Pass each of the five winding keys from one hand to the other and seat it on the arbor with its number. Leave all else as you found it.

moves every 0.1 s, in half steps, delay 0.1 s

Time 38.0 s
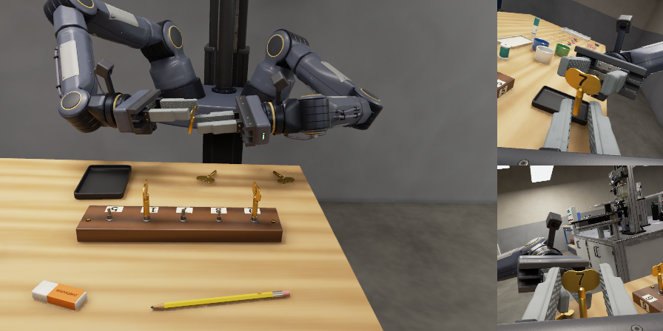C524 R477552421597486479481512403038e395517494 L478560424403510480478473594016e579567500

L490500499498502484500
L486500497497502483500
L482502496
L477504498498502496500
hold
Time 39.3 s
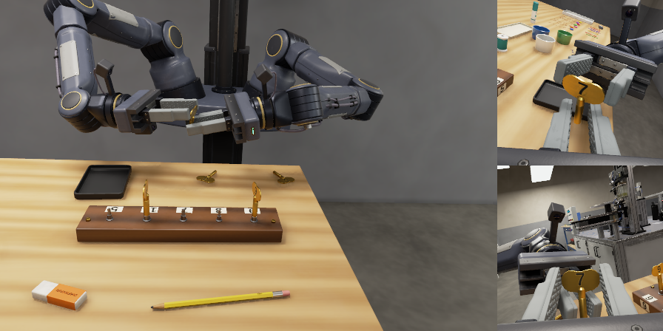C524 R477552421597486479481512403038e395517494 L473561423404520482477477595014e577559496

hold
R499498501499500501512
hold
hold
R501498501499500499500 L500498503500500500500
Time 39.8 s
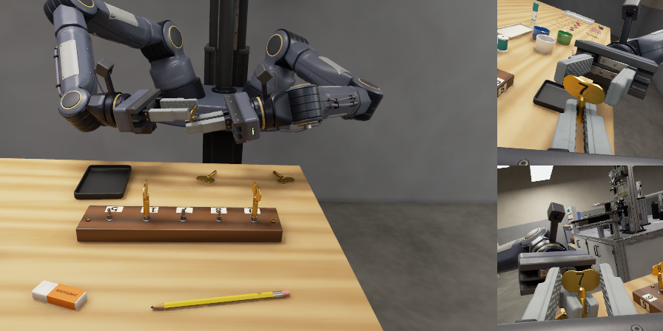C524 R477552422597486479481512403038e395517495 L473561423404520481477477595007e577560496

hold
R500498503
R496498504 L503498500
R480502506 L513498490499496499500
R461506509501500501465 L522500477498490496500
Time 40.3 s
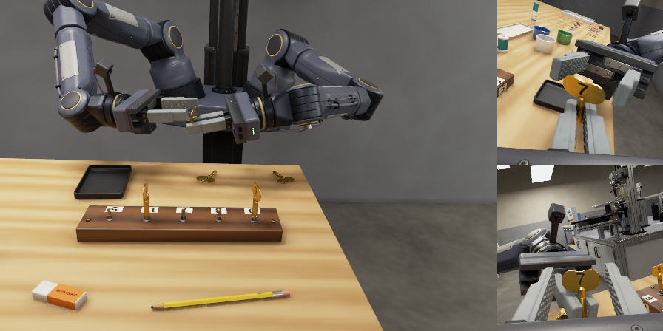C524 R476552422597485479481512403050e394517494 L474561422404520481477477595007e577560496

R445516511510502504500 L518504461500480492500
R438524513520502505500 L506508450500472489500e497472492
R441530510526502505500 L500512442498466487500
R453530505526500505500 L500514439497464486500
R469522504520500505500 L501512441497464486500
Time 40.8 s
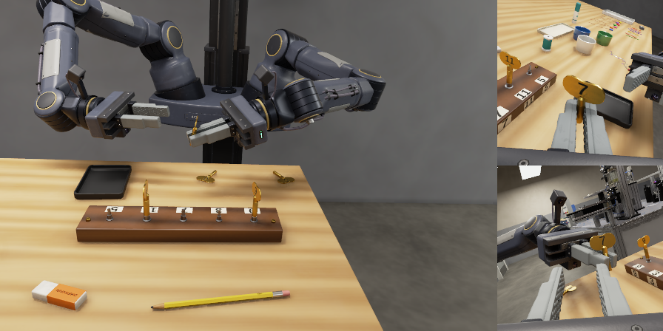C524 R461558424597492476478526406025e389515499 L476564409413528460454481587007e577553494

R477514503513500504500 L501510441497464486500
R490508504506500503500 L501510441497466486500
R497502503 L503512442497466486500
L504512440498464487500
L507512440498466487500
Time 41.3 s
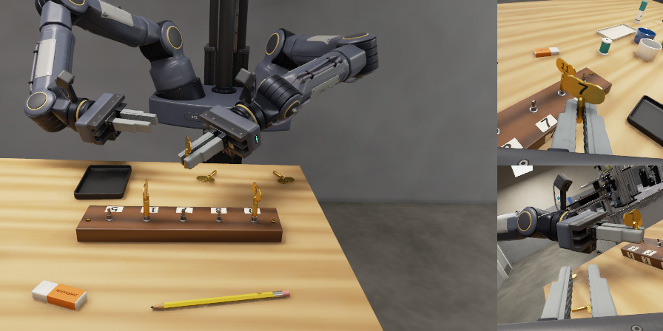C524 R457561424597497475478533408015e388515499 L476568393434536435427491568007e568531489

L511516436498468487500
L513524435497472489500
L509524447497478492500
L505520463498486493500
L502510483498492496500
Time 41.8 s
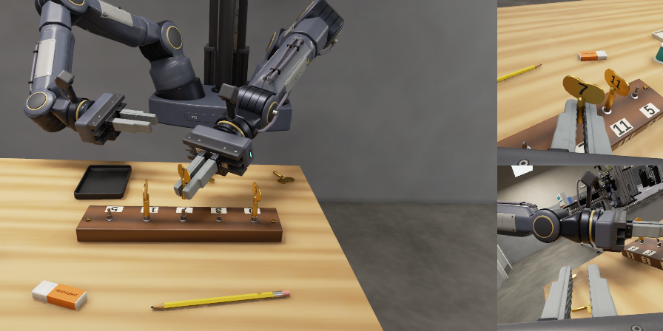C524 R457561424597497475478533408015e388514499 L478574377455540420413499549007e541515485

hold
hold
hold
L499504501499504501500
L500506500496508504500
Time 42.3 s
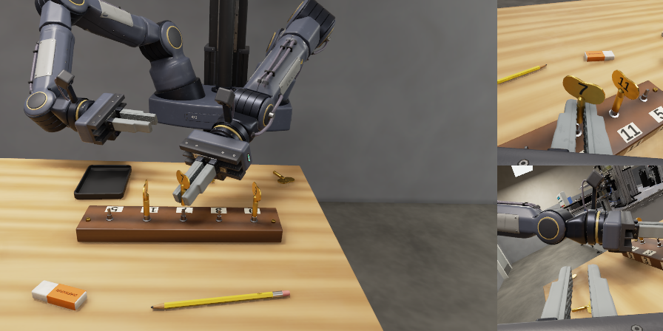C524 R457561424597497475478533408015e388514499 L478575376457540419412500547007e536515485

L503506500
L503504503
L499506504499496501500
L500504503499492501500
L500502503500496500500e490500499
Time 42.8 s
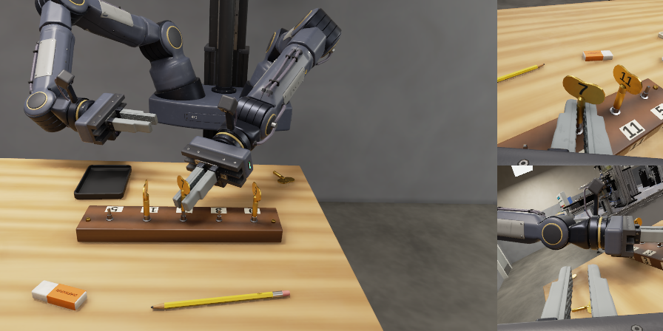C524 R457561424597497475478533408015e388514499 L478577375455537419412499548007e540520484

L500502503501502499500
hold
hold
hold
L500502503
L500508503
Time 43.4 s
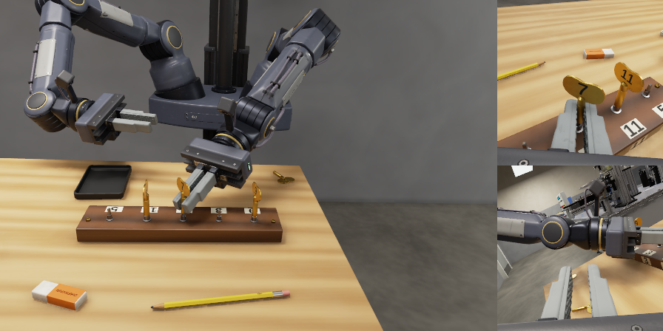C524 R457561424597497475478533408015e388514499 L478578375455538419412500548007e540520484

L500510503
L500508503
L500504503
hold
hold
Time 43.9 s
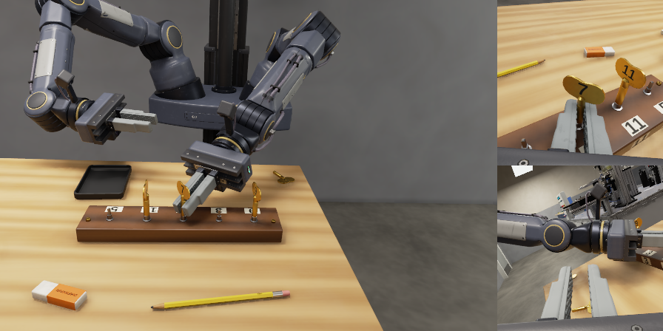C524 R457561424597497475478533408015e388514499 L478579375455537419412500548007e540522483

L500504503501500499510
hold
hold
hold
hold
hold
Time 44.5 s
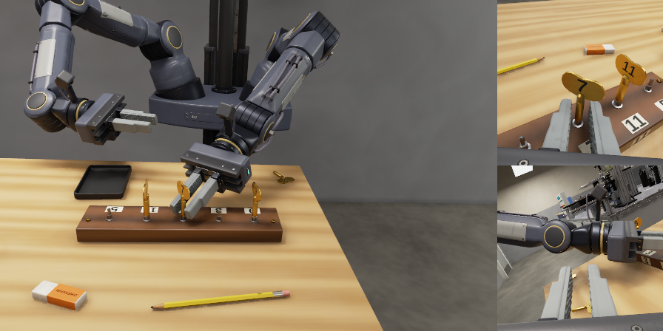C524 R457562424597497475478533408015e388515499 L478580375455538419412500548017e540522483

L507492513
L516484529e528478508
L520478552504500498533e532450519
L520478575513500495500e516420529
L512486586520498491500e484402537
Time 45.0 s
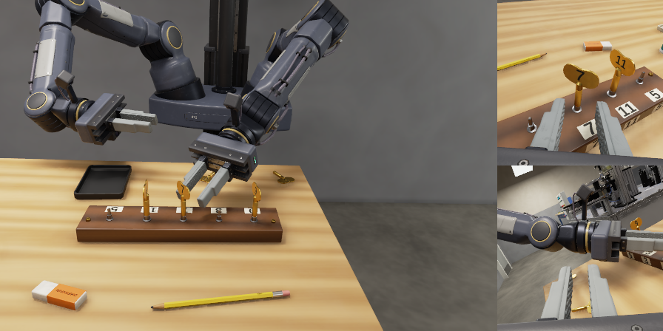C524 R457561424597497476478533408015e388514499 L481577383456541420412500548038e544515486

L505492593527496487500e450392546
L501498595532494484500e425400553
L501496595535494484500
L501498592535494484500
L502498590532494484500
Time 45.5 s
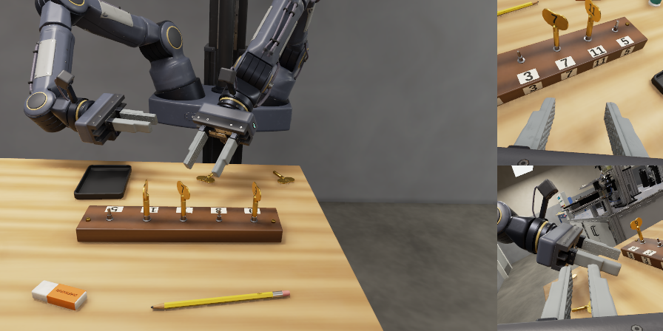C524 R457561424597497476478533408015e388515499 L482576408466565433410499545050e532488499

L499508582532494484500
L500528558529494484500e414492532
L498540534524496487500e427514507
L497540511515498493500e452524493
L500528500508498497500e474522486
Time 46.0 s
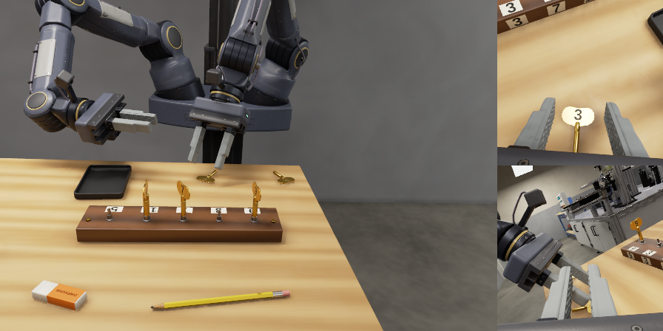C524 R457561424597497476478533408015e388515499 L482582423478584450408500540050e511481510

L501512501e488514492
L500500503501500499500e497504497
Le500504497
hold
hold
